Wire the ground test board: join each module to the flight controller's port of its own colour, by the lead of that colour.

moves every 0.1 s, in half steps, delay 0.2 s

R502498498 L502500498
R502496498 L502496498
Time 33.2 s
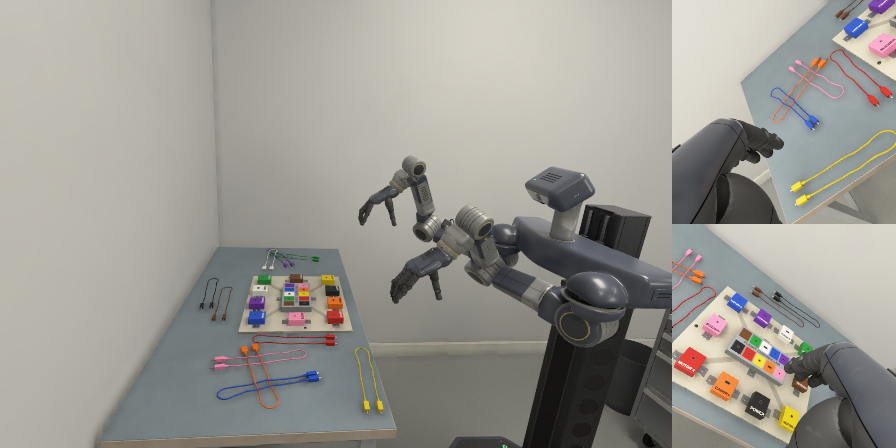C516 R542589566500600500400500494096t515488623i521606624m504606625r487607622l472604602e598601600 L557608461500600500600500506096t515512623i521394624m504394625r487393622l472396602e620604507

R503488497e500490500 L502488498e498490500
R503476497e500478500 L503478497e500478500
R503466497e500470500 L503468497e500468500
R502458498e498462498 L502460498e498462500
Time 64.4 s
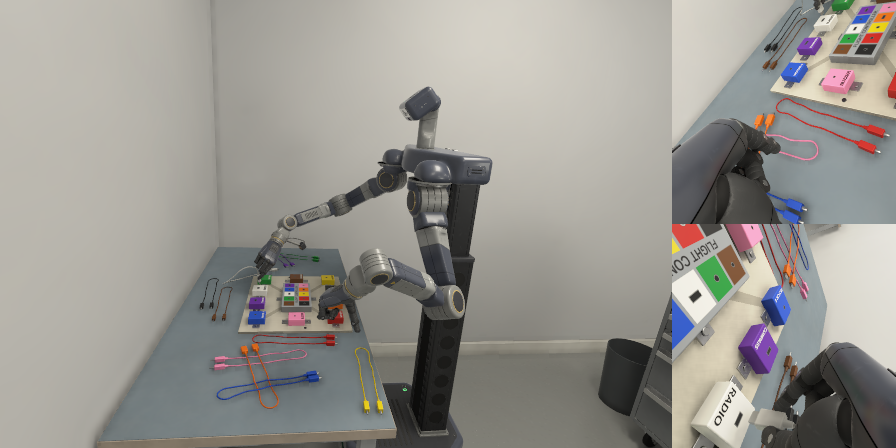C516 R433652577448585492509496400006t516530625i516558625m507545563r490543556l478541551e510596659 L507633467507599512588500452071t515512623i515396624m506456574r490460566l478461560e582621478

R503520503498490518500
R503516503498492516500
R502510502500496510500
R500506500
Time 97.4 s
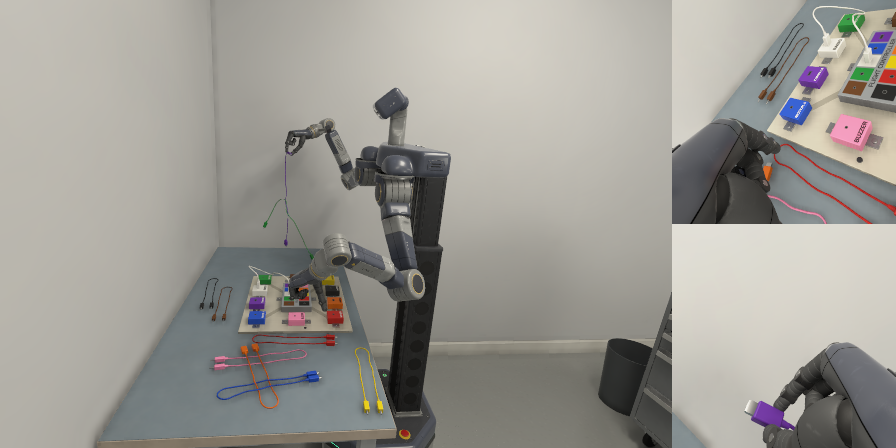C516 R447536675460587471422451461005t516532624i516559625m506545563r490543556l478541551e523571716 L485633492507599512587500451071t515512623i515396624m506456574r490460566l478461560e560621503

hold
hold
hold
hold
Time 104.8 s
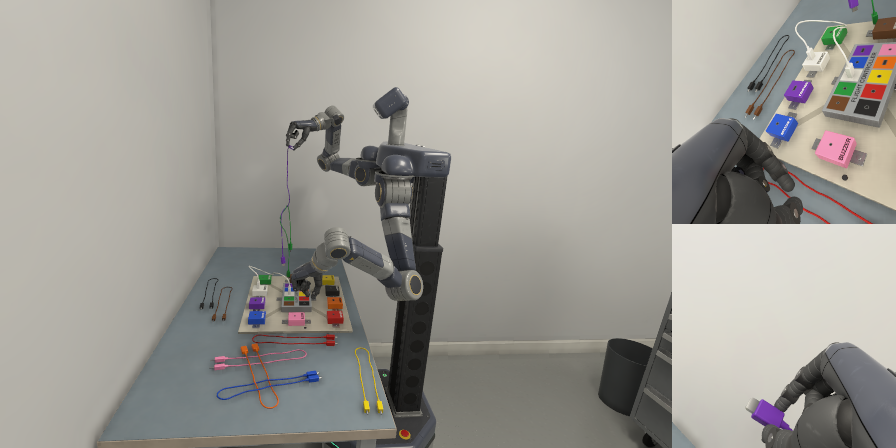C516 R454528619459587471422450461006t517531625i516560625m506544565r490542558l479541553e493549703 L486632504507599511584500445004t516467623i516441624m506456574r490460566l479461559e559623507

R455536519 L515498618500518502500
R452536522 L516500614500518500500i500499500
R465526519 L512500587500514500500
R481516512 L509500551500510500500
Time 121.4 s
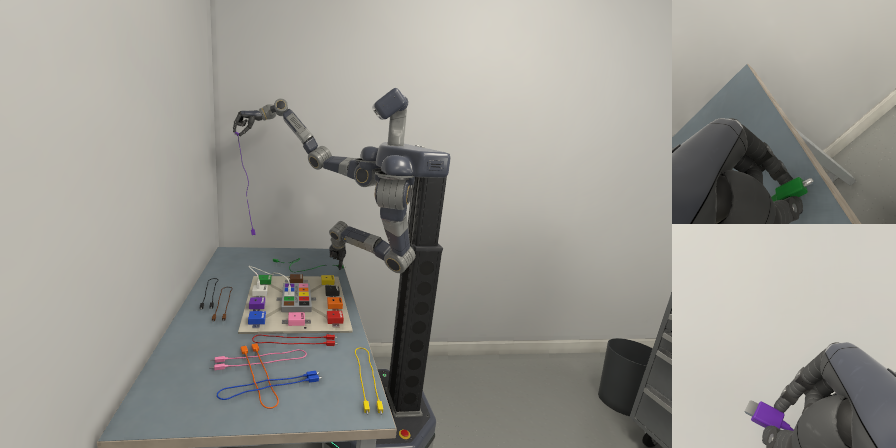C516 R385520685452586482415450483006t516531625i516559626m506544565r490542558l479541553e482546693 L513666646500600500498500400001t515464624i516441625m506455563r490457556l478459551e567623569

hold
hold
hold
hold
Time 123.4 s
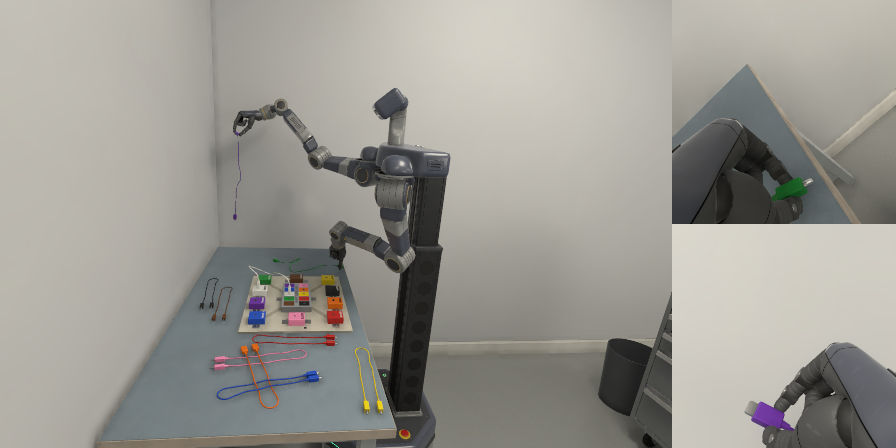C516 R385520685452586482415450483006t516531625i516559626m506544565r490542558l479541553e482546693 L513666646500600500498500400001t515464624i516441625m506455563r490457556l478459551e567623569

hold
hold
hold
hold
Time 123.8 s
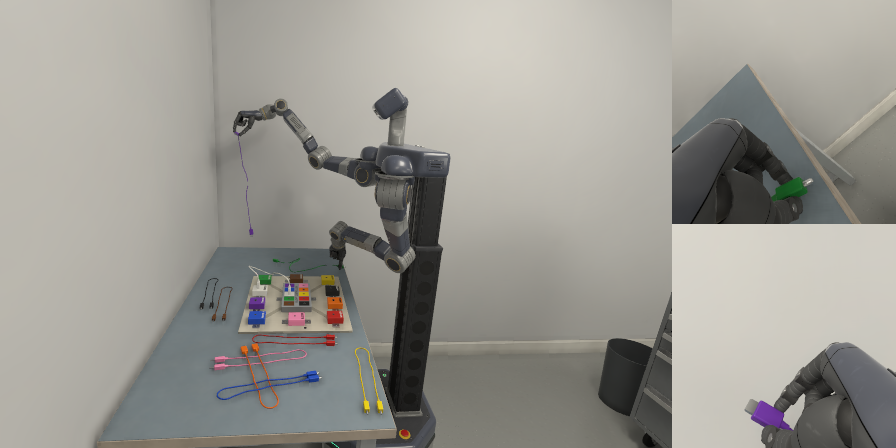C516 R385520685452586482415450483006t517531625i516559626m506544565r490542558l479541553e482546693 L513666646500600500498500400001t515464624i516441625m506455563r490457556l478459551e567623569

Rt499507498
hold
hold
hold
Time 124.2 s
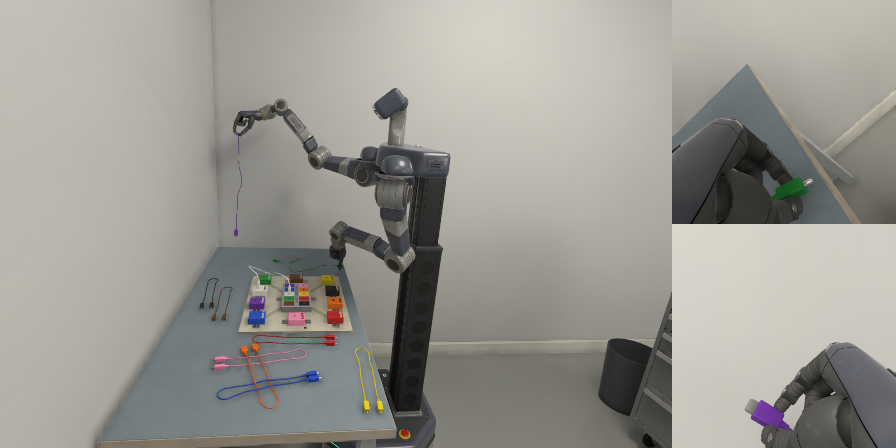C516 R385520685452586482415450483006t517531625i516559626m506544565r490542558l479541553e482546693 L513666646500600500498500400001t515464624i516441625m506455563r490457556l478459551e567623569

hold
hold
hold
hold
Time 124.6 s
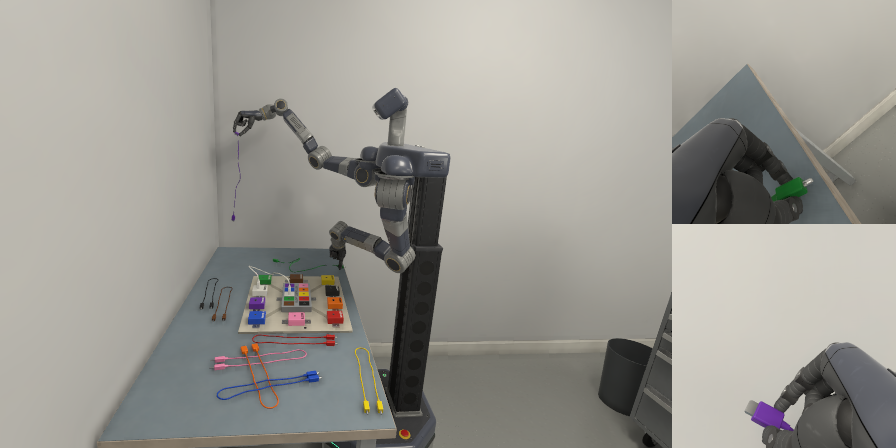C516 R385520685452586482415450483006t516531625i516559626m506544565r490542558l479541553e482546693 L513666646500600500498500400001t515464624i516441625m506455563r490457556l478459551e567623569

hold
hold
hold
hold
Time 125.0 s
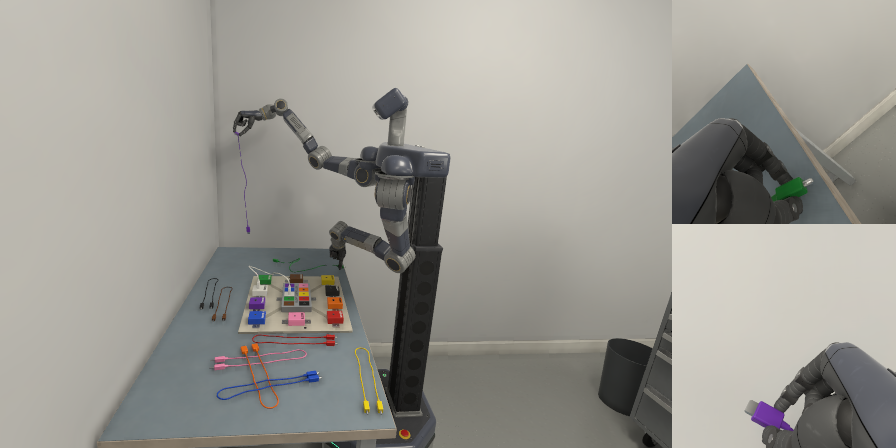C516 R385520685452586482415450483006t516531625i516559626m506544565r490542558l479541553e482546693 L513666646500600500498500400001t515464624i516441625m506455563r490457556l478459551e567623569

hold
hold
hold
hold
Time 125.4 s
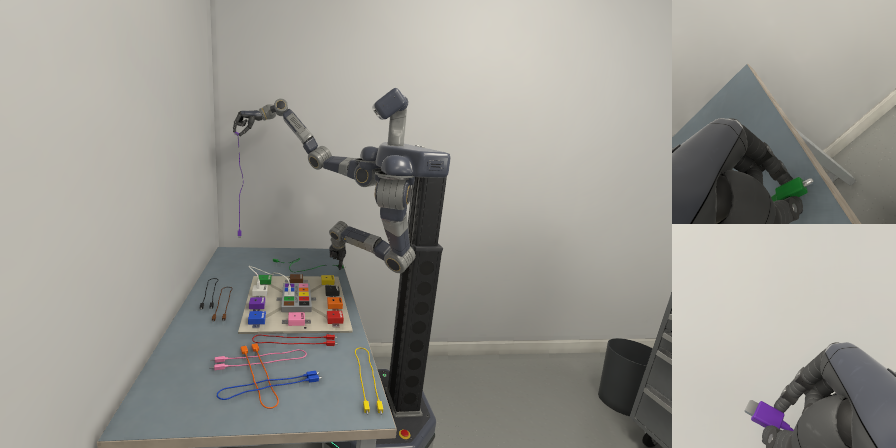C516 R385520685452586482415450483006t516531625i516559626m506544565r490542558l479541553e482546693 L513666646500600500498500400001t515464624i516441625m506455563r490457556l478459551e567623569

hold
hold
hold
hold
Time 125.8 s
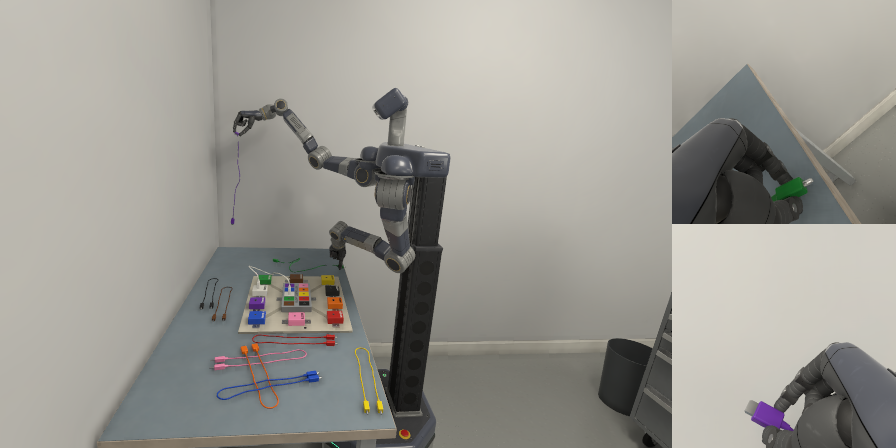C516 R385520685452586482415450483006t516531625i516559626m506544565r490542558l479541553e482546693 L513666646500600500498500400001t515464624i516441625m506455563r490457556l478459551e567623569

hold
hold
L485498511500500498500
L470498526498502498500
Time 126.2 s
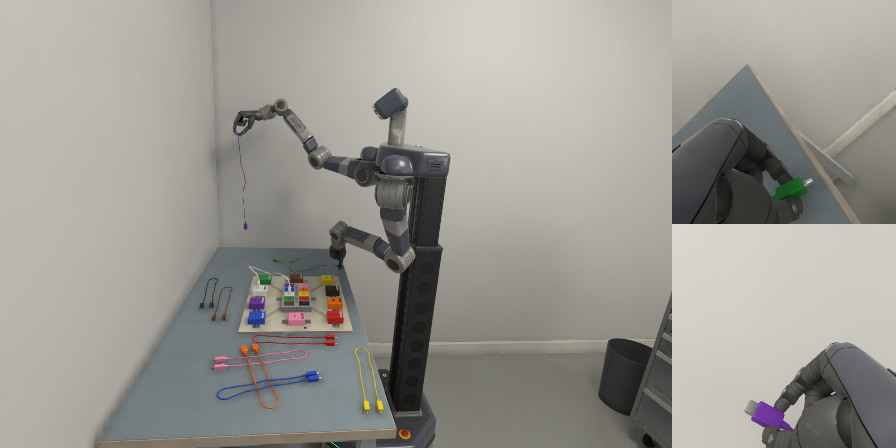C516 R385520685452586482415450483006t516531625i516559626m506544565r490542558l479541553e482546693 L513666646500600500498500400001t515464624i516441625m506455563r490457556l478459551e567623569

L462498533499504496500
L462500535499508494500
L462504533500510490500
L462508531501512488500
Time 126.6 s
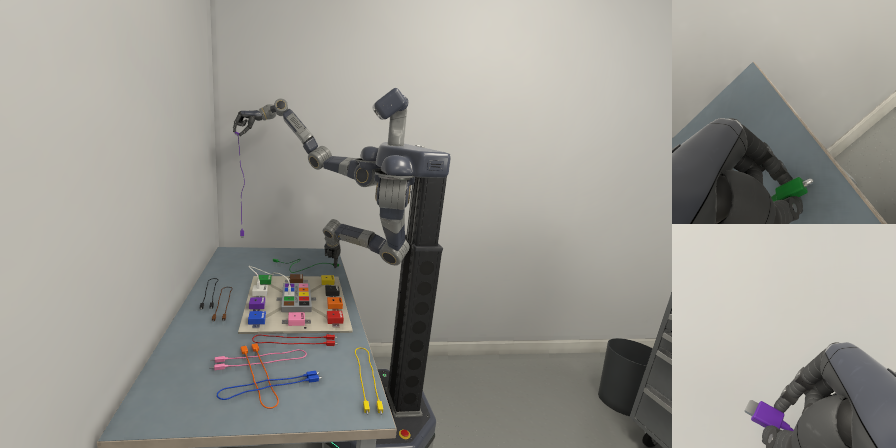C516 R385520685452586482415450484006t516531625i516559626m506544565r490542558l479541553e482546693 L506666651503600499496499400001t515464624i516441625m506455563r490457556l478459551e563619578

L465514527501512488500
L473518521500512490500
L488512510
L498502502
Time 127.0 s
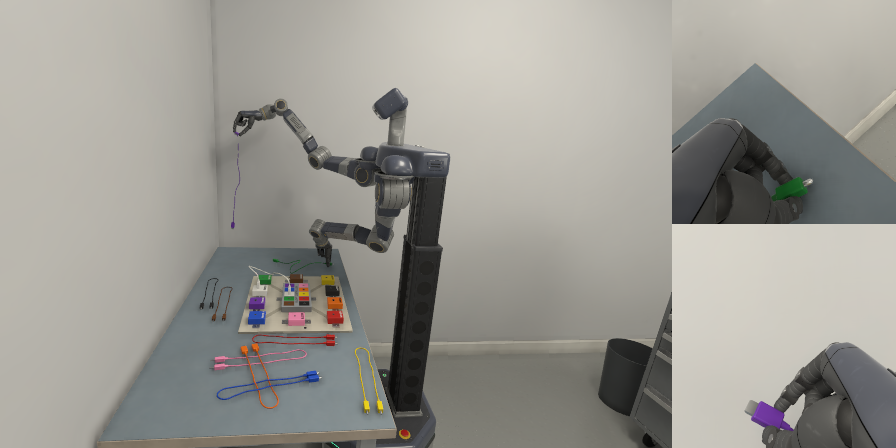C516 R385520685452586482415450484006t516531625i516559626m506544565r490542558l479541553e482546693 L499669658511599498488500401001t515464624i516441625m506455563r490457556l478459551e550612590

hold
hold
hold
hold
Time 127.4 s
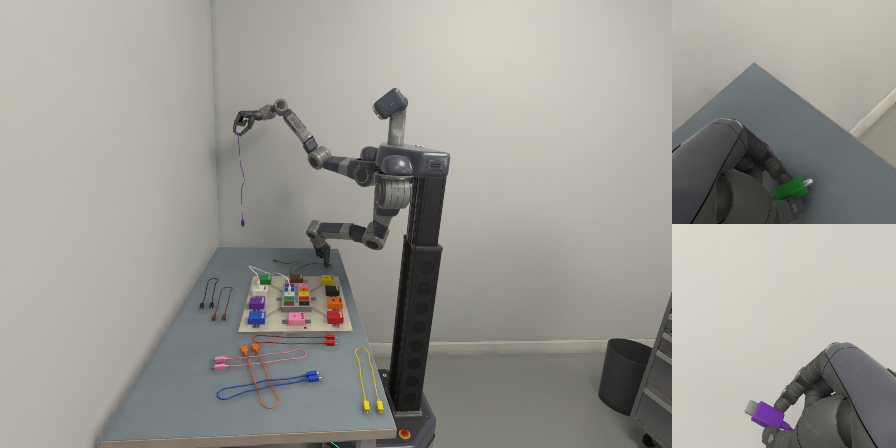C516 R385520685452586482415450483006t516531625i516559626m506544565r490542558l479541553e482546693 L497670659513599498485500401001t515464624i516441625m506455563r490457556l478459551e545610592

hold
Lt501489496i502511497
Lt500496499i500504499
Lt500501500i500499500
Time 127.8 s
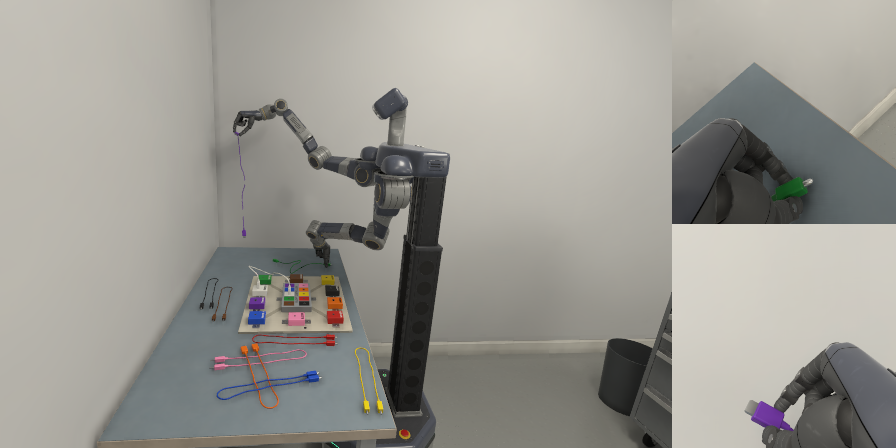C516 R384520685452586482415450484006t516531625i516559626m506544565r490542558l479541553e482546693 L497670659513599498485500401001t515464624i516441625m506455563r490457556l478459551e545610592

Lt500502500i500498500
Lt500503500i500497500
Lt500504500i499496500
Lt500507500i499495500m500499503r500501502l501502502
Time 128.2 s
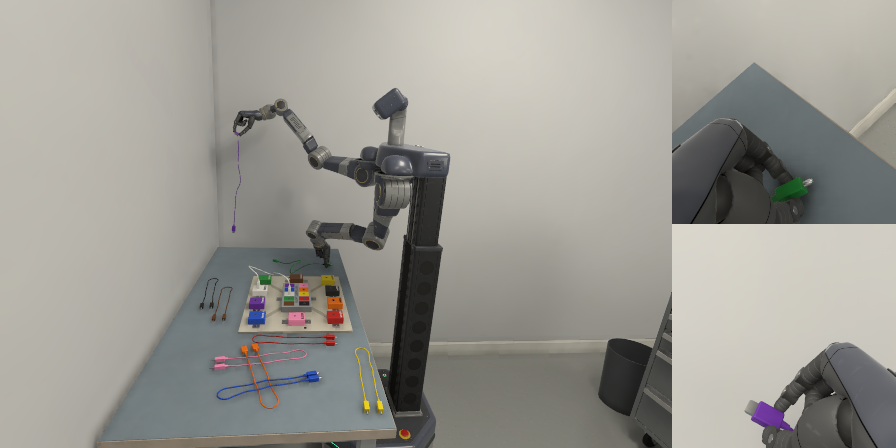C516 R385520685452586482415450483006t516531625i516559626m506544565r490542558l479541553e482546693 L497670659513599498485500401004t515466625i516439625m506455563r490457556l478459551e546610592

Li499497500m500501507r500502506l500502505
Lm500501504r500501505l501502505
Lt500501500m500501506r500501503l500501503
R505498495 L502496498m500501505r500502503l500500502
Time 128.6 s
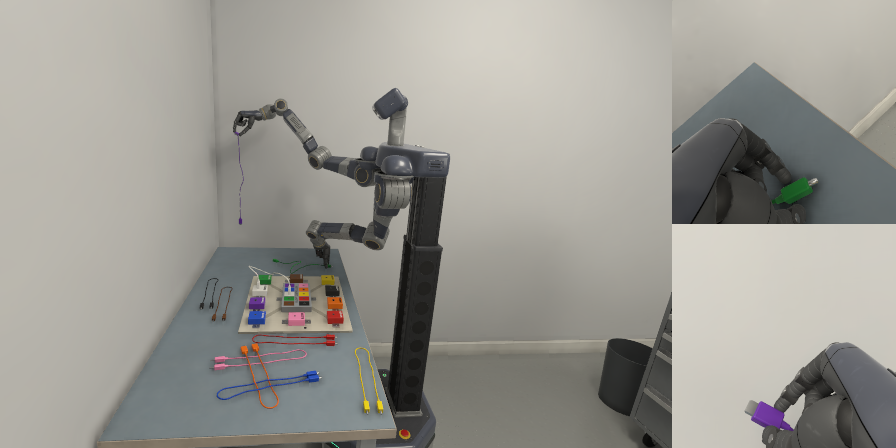C516 R385520685452586482415450483006t516531625i516559626m506544565r490542558l479541553e482546693 L497670659513599498485500401013t515472625i515434625m507455567r490459560l478461554e546610592

R510500474500498498500 L502480498r500502503l500500502
R517502451 L503460497m500500503r500501503
R521510431502496498500 L502448490r500500502l501500502
R525520424504492499500t500508498i501492497 L502444480500496500500
